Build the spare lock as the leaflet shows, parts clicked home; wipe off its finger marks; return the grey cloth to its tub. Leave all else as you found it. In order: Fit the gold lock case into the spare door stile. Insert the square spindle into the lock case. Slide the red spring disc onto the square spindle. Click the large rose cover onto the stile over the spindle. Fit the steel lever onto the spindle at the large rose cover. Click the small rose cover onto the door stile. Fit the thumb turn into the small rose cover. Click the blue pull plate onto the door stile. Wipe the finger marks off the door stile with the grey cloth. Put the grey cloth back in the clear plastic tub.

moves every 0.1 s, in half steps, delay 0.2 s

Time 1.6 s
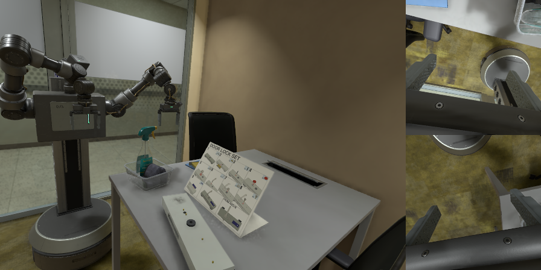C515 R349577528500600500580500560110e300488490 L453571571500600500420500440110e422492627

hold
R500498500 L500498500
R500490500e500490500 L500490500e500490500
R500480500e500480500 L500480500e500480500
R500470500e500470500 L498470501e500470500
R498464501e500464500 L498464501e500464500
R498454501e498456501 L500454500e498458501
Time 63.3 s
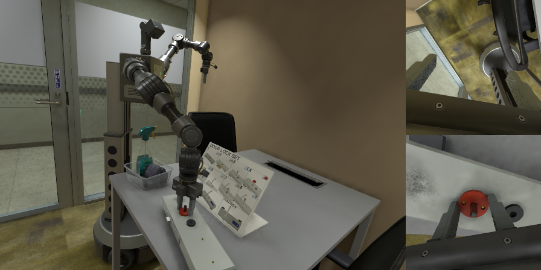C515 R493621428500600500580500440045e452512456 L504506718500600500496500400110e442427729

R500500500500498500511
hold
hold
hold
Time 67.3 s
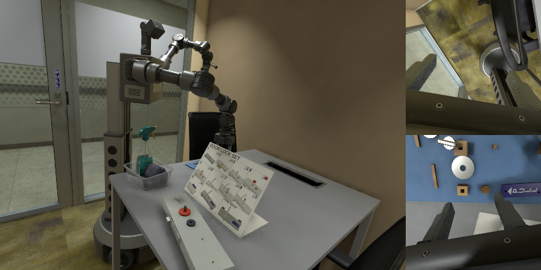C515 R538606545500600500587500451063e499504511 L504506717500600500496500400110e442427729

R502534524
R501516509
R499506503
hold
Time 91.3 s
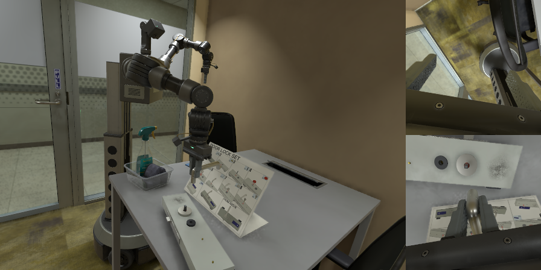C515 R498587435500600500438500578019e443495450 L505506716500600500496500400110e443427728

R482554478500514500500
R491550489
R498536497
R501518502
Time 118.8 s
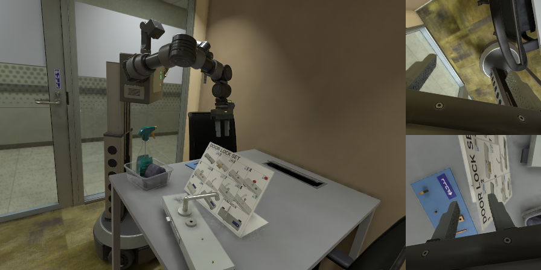C515 R530561502514598483421501439045e477471478 L505506716500600500496500400110e443427728

R521568587
R517574585
R516576586
R517576585501502497500e541550582
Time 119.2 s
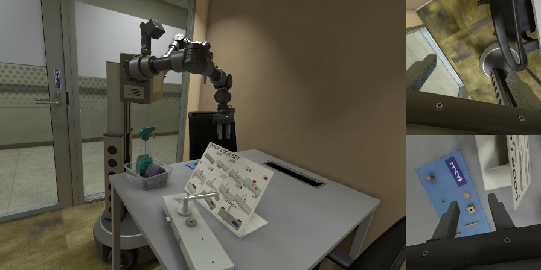C515 R535572522514597482420500439045e490478493 L505506717500600500496500400110e443427728

R517574585e535552584
R517574585e530564582
R516574583499500498500e524572584
R516576583e517570588
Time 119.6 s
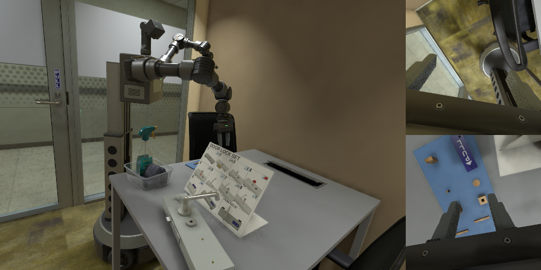C515 R538587539514597482420501440045e498489509 L505506717500600500496500400110e442427728

R514574580e510564589
R515562573e504554581
R511552558e499542570
R507538540
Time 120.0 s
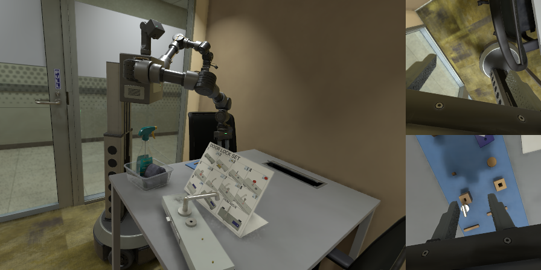C515 R542603557515597482420501441045e502503527 L505506716500600500496500400110e443427728

R505520520
R502508508
hold
hold
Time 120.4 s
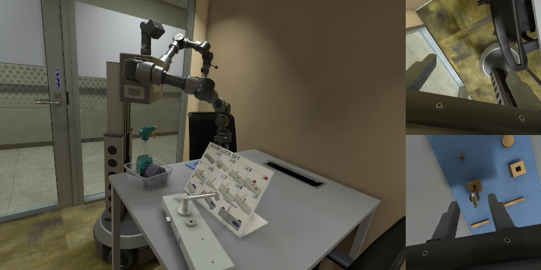C515 R544611566515597482420501440045e502510539 L505506717500600500496500400110e443427728

hold
R500512500500500500477
R500528500498502501500
R497542499
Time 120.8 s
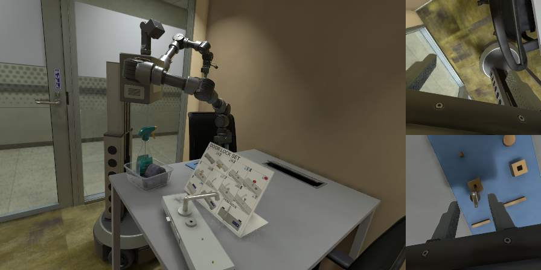C515 R544612566515597482420501440045e502510539 L505506717500600500496500400110e443427728

R500544500
R498538501501500502500
R500528500
R500514500
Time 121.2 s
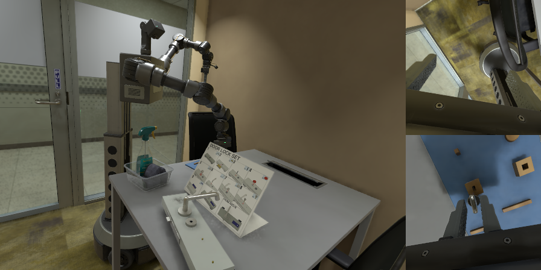C515 R544620566514597481419500441022e501516542 L505506717500600500496500400110e443427728

hold
R500500500
hold
R500500500500500500478
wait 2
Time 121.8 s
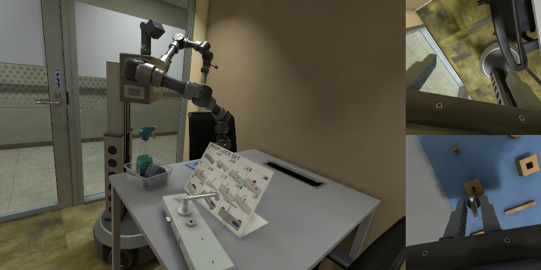C515 R544623566514597481419500441022e500519544 L505506717500600500496500400110e443427728

hold
hold
hold
R499498498
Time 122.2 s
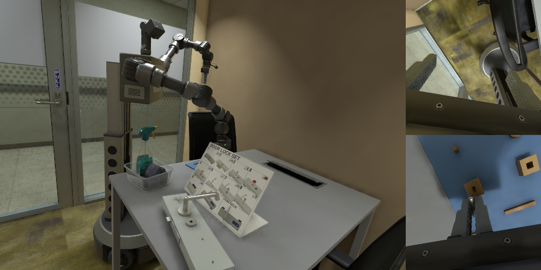C515 R544623566514597481419500441007e500519544 L505506717500600500496500400110e443427728

R499486498
R500470500
R500450500
R501434497
R505418481
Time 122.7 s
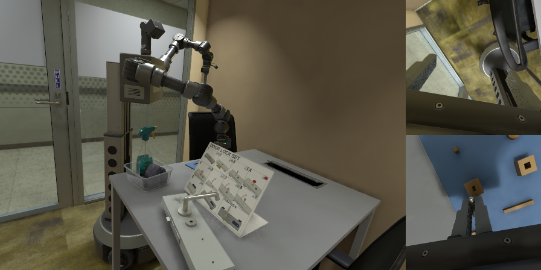C515 R544620566514597481419500441007e500517543 L505506717500600500496500400110e443427728

R509410460
R514416434
R519428417500502500500e498438429
R521434409
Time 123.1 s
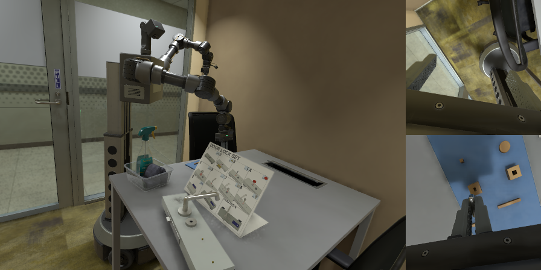C515 R545604563514597481419500441007e502505535 L505506717500600500496500400110e443427728

R521434406501504502500
R521434406501504502500
R520434407500504500500
R515436408500504500500
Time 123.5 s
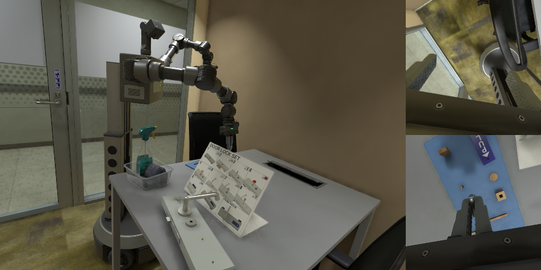C515 R549590545514597482418500442007e501494520 L505506716500600500496500400110e443427728

R514438406501504502500
R508440403501504502500
R504440400500504500500
R499442399500504500500e469462444
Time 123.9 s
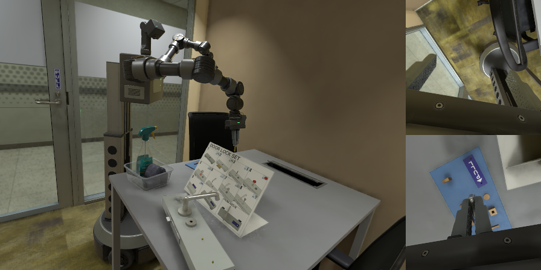C515 R552576525512598482417500445007e497485507 L505506717500600500496500400110e443427728

R496446398500504500500e468460449
R495446396500504500500
R493446397501504502500
R493446397501504502500
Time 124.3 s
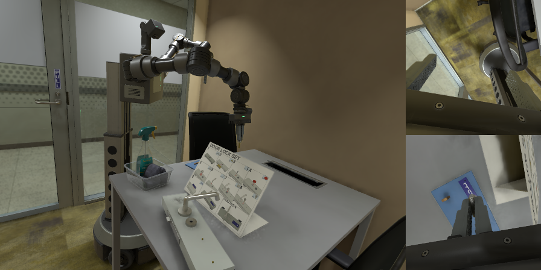C515 R552565505512598482415500447007e491477496 L505506716500600500496500400110e443427728

R490450397500504500500
R485460395500506500500
R472476393
R461500398501504502500
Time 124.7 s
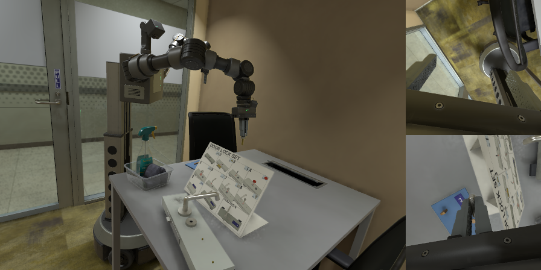C515 R551554484511598483414501449007e485472487 L505506717500600500496500400110e443427728

R450524404503504501500
R442544413500506500500
R436556422500506500500
R435560429500504500500e446524444
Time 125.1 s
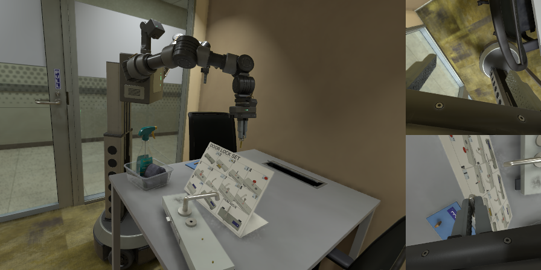C515 R544553463509598484412500452007e477473477 L505506717500600500496500400110e443427728

R435562429500504500500
R435562429500504500500
R434562427501504502500e448548454
R436562426501504502500e451554459
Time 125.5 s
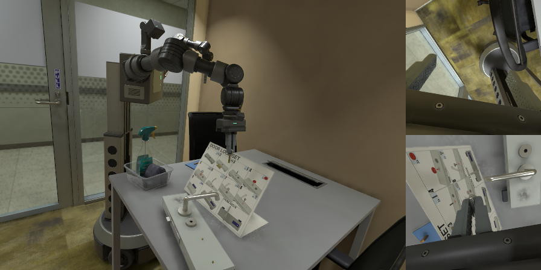C515 R530565447509598483411500455007e466479465 L505506716500600500496500400110e443427728

R436562426502504499500e451552464
R436562426502504499500
R434562427
R436560431500502500500
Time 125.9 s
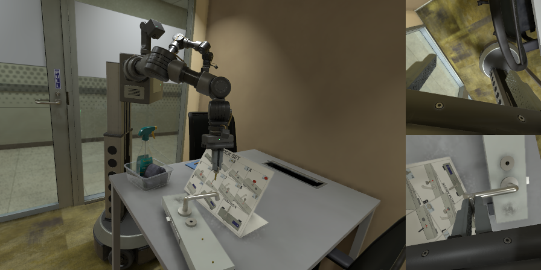C515 R517578432508598484409500458007e456489457 L505506716500600500496500400110e443427728

R441560435
R455560447
R470562464
R485552483
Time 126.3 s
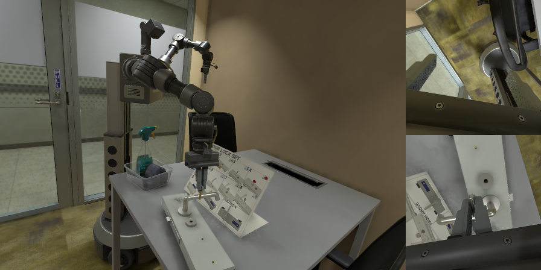C515 R504591417507599485409500459007e449496453 L505506716500600500496500400110e443427728

R495538496
R500520500
hold
hold
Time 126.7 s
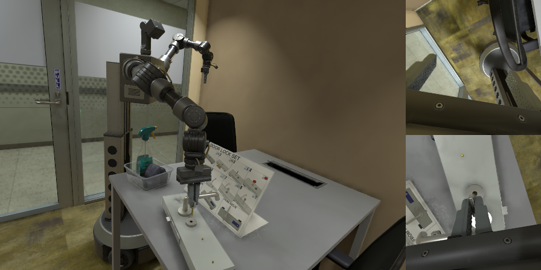C515 R500602412507599484409500459007e450503453 L505506716500600500496500400110e443427728

hold
R499510503
R499522503
R501534502
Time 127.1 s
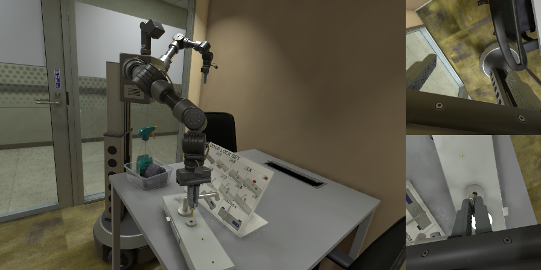C515 R500603412508598484409500459007e450503454 L505506716500600500496500400110e443427728

R500540500
R500538500
R500528500
R500520500
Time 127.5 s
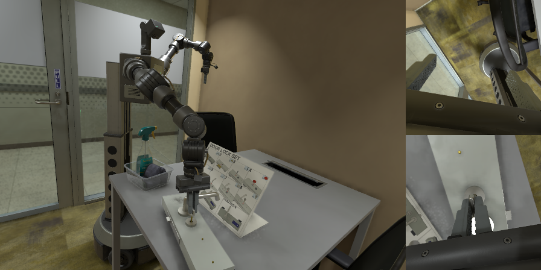C515 R500610413507599484409500459007e452507455 L505506716500600500496500400110e443427728

R498516501
R500510500
hold
R500500500
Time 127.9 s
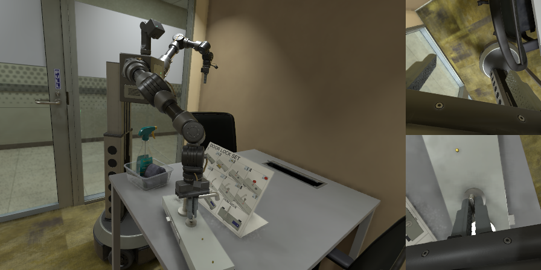C515 R500615413507598484409500459007e453511457 L505506716500600500496500400110e443427728

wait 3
R500506500
R500512500
R500516500
R500518500
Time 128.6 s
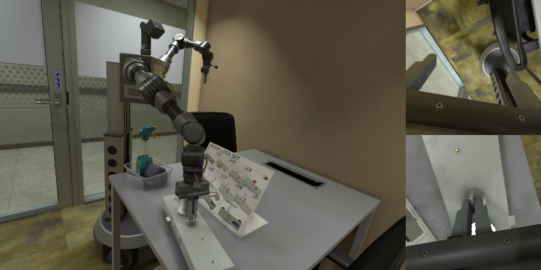C515 R500615413507598484409500459007e454512457 L505506716500600500496500400110e443427728

R500526500
R500530500501500502500
R500532500
hold
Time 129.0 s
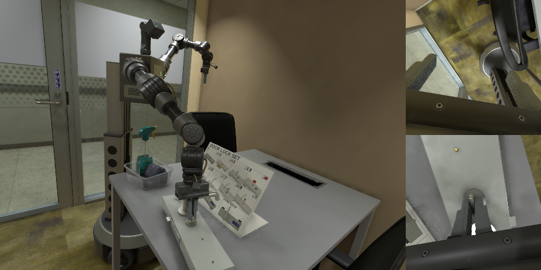C515 R500616413508598483409501460007e455514458 L504506717500600500496500400110e443427728

hold
R500518500
R500508500
R500502500
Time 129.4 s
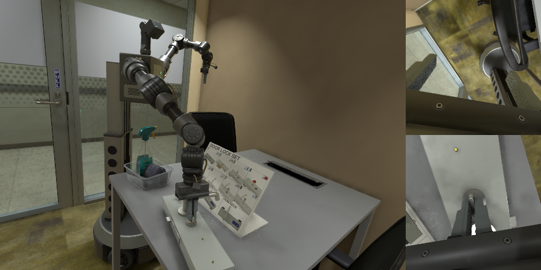C515 R500616413508598483408500460007e455514458 L504506718500600500496500400110e443427728

R500496500
R500494500500500500500
hold
hold
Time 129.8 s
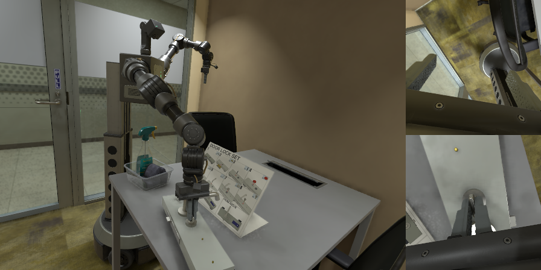C515 R500616413507598484409500460007e454513457 L505506716500600500496500400110e443427728

R500494500500500500515
hold
hold
hold
R500500500
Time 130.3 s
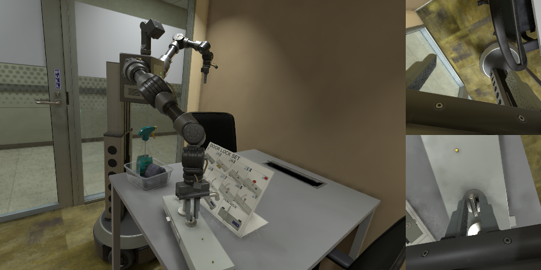C515 R500615413507598484409500460022e454512457 L505506716500600500496500400110e443427728

R500488500
R498472501
R497446502501504497500
R493426509502510496524
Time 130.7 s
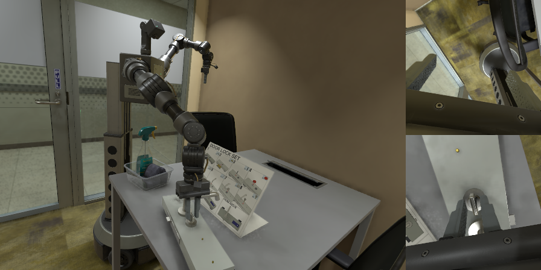C515 R500614413507598484409500460022e454512457 L505506716500600500496500400110e443427728

R485414518505524492500
R478414527508538486500
R473420530511548484500
R475426529515552482500
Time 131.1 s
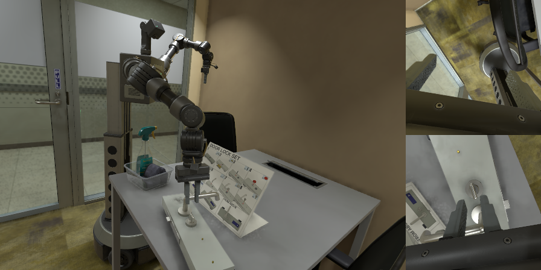C515 R498599415509598485405505471030e445502451 L505506717500600500496500400110e443427728

R478434527518552483500
R480442526519554484500
R484448524518552487500
R484452521520552486500
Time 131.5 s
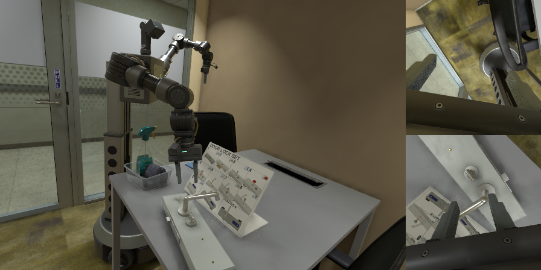C515 R493584421518598490402518508046e428496445 L505506716500600500496500400110e443427728

R486458520521552488500
R487464517522552487500
R490468515523552489500
R489472513524552490500
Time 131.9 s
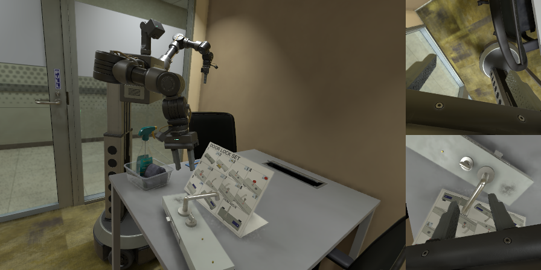C515 R490574425524597496414524546046e417495444 L505506716500600500496500400110e443427728

R492474514525552492500
R495478512525552492500
R494482510525550492500
R496484509526550494500
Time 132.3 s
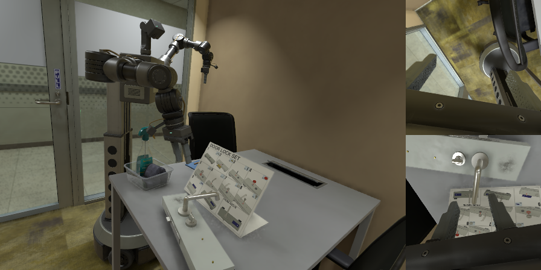C515 R488568428531595502439518577046e410495443 L505506716500600500496500400110e443427728

R496486509526546494500
R498488508525540495500
R498492504519530496500
R499496503511518498500
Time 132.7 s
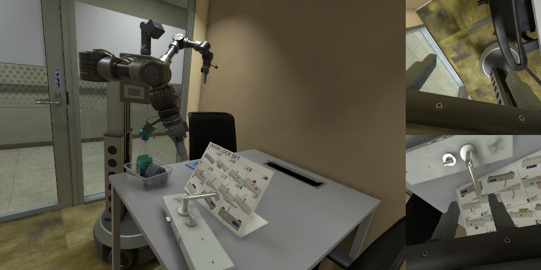C515 R487565430537593508470504595046e405496444 L505506716500600500496500400110e443427728

R501498502504508500500
hold
R500500500
R498500501500500500500
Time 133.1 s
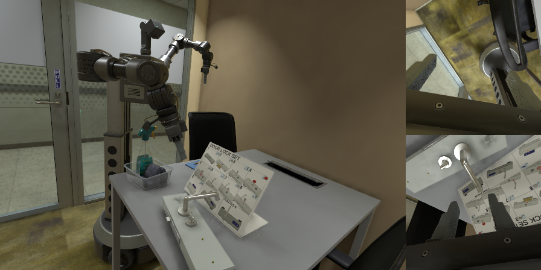C515 R487564430539592510481498598046e403496444 L505506716500600500496500400110e443427728

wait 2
B500500501
B500500507
B500500519
R503500501 L499500503 B500500533
